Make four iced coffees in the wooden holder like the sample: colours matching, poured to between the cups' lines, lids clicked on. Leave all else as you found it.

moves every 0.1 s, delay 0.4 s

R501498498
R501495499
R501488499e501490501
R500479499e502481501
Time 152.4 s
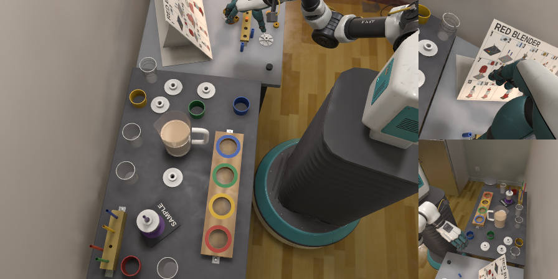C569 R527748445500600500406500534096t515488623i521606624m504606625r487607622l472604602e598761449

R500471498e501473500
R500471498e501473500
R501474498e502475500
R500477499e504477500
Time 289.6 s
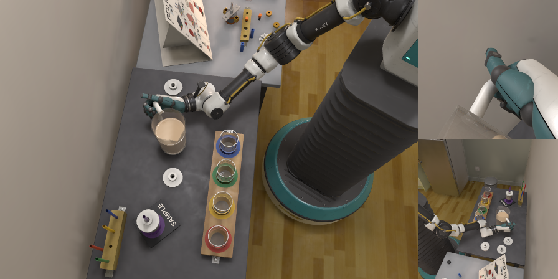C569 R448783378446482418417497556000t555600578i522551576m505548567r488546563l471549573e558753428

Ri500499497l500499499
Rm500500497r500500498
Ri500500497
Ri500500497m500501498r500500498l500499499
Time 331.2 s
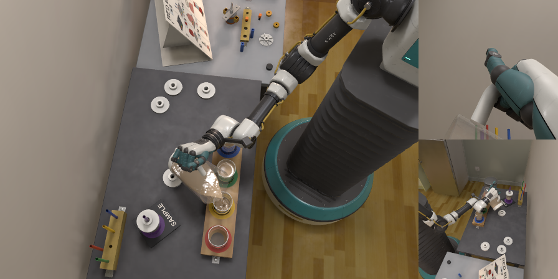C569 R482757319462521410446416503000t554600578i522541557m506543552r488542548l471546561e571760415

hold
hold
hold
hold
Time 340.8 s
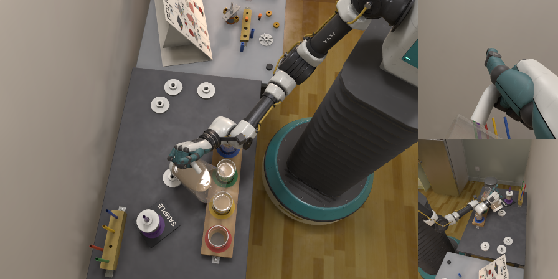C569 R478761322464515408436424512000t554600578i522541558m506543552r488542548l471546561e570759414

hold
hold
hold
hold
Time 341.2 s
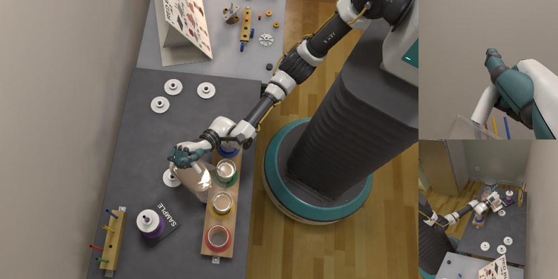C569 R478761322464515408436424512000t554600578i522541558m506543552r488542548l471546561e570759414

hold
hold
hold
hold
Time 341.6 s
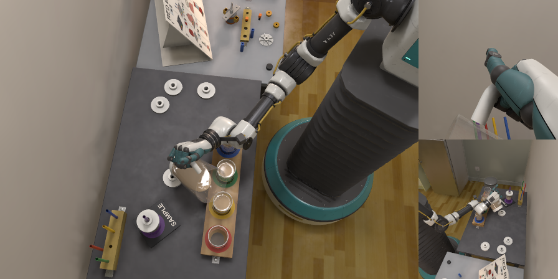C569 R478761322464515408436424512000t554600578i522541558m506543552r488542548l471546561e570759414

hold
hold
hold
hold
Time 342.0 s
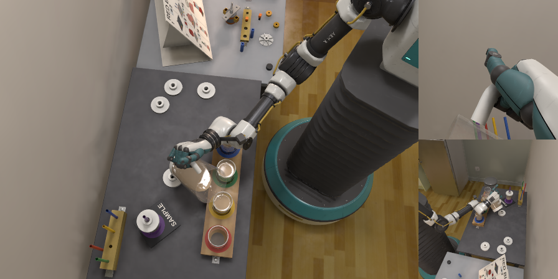C569 R478761322464515408436424512000t554600578i522541558m506543552r488542548l471546561e570759414

hold
hold
hold
hold
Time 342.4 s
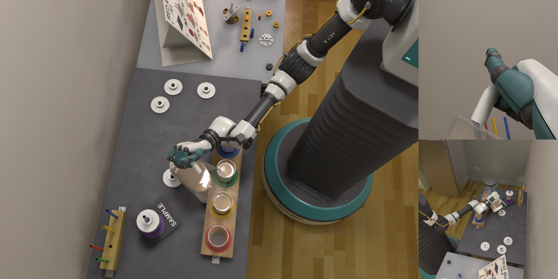C569 R478761322464515408436424512000t554600578i522541558m506543552r488542548l471546561e570759414

hold
hold
hold
hold
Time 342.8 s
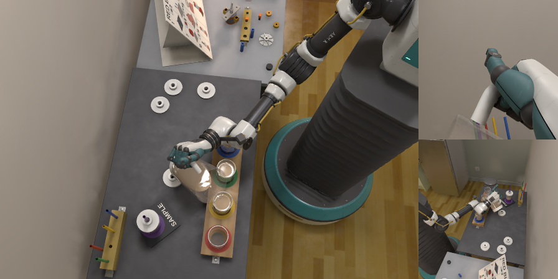C569 R478761322464515408436424512000t554600578i522541558m506543552r488542548l471546561e570759414

hold
hold
hold
hold
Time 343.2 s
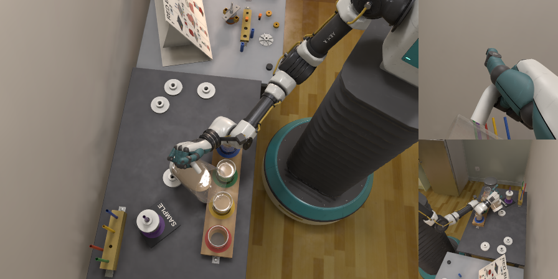C569 R478761322464515408436424512000t554600578i522541558m506543552r488542548l471546561e570759414

hold
hold
hold
hold
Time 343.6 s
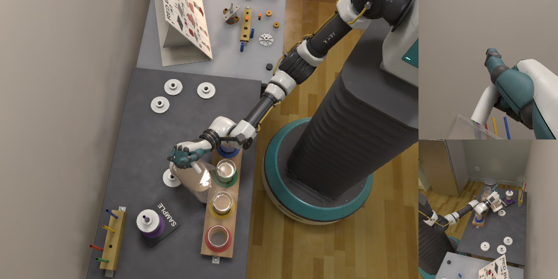C569 R478761322464515408436424512000t554600578i522541558m506543552r488542548l471546561e570759414

hold
hold
hold
hold
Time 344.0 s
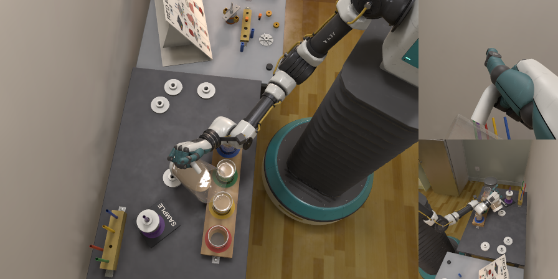C569 R478761322464515408436424512000t554600578i522541558m506543552r488542548l471546561e570759414

hold
hold
hold
hold
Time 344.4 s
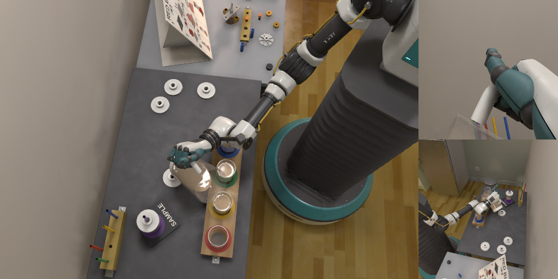C569 R478761322464515408436424512000t554600578i522541558m506543552r488542548l471546561e570759414

hold
hold
hold
hold
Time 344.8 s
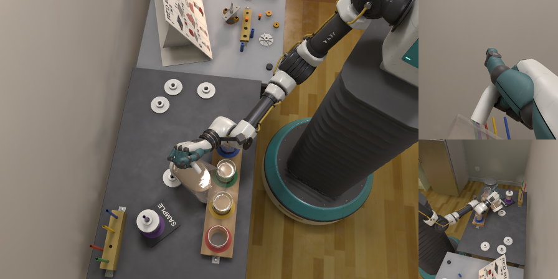C569 R478761322464515408436424512000t554600578i522541558m506543552r488542548l471546561e570759414

hold
R501497498
R501495496
R499492491
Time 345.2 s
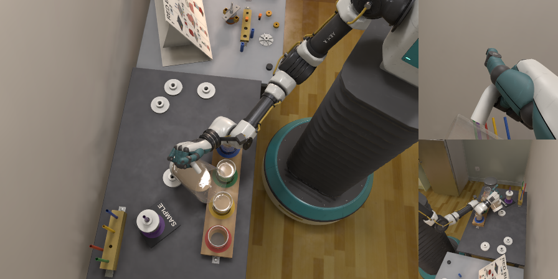C569 R478761322464515408436424512000t554600578i522541558m506543552r488542548l471546561e570759414

R498490486502501501500
R495490480502501502500
R495491476503502503500
R497494472503502503500
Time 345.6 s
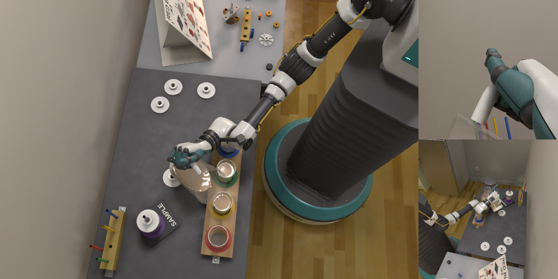C569 R478761321464515408436424512000t554600578i522541558m506543552r488542548l471546561e569759414

R501497470504501503500
R503500469503501502500
R503499471503500502500
R503499475
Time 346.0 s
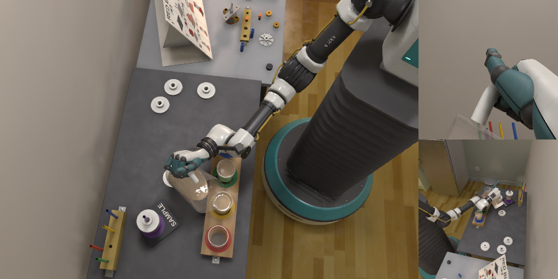C569 R476758313462516409438422512000t554600578i522541558m506543552r488542548l471546561e568758406

R503498480502500501500
R503497488503500501500
R504496494504500502500
R504494497504500503500
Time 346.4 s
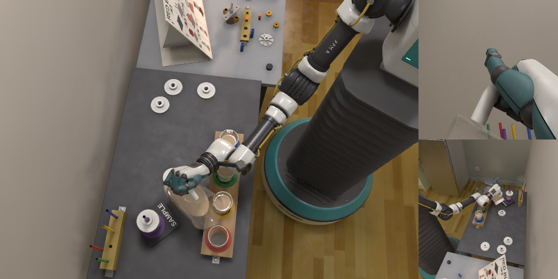C569 R476759301461517409441420510000t554600578i523541558m506543552r488542548l471546561e568755394

R505493496505500504500
R505493495505500504500
R505494495505500504500
R505495495505500504500
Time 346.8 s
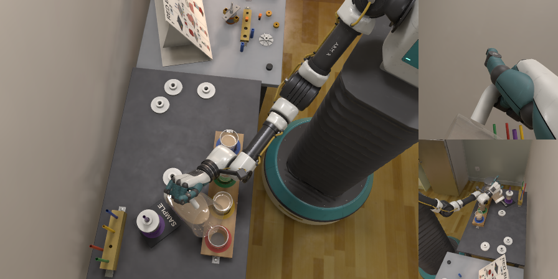C569 R477758297461518410443418508000t554600578i523542558m506543552r488542548l471546561e567753388

R504495496505500503500
R504495497504500502500
R504495498503500502500
R504496498
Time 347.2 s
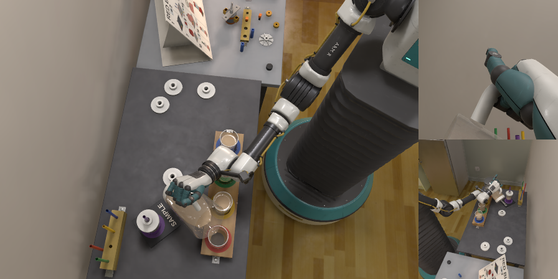C569 R478757295459521411448415504000t554600578i523542558m506543552r488542548l471546561e568753388

R503496499502500502500
R502496499
R502496499502500501500
R503496499502500501500
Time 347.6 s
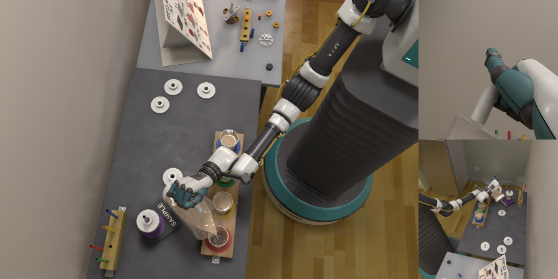C569 R479757294459522412450413501000t554600578i523542558m506543552r488542548l471546561e568753388

hold
R503497500502500501500
R502496500
R502496500502500500500
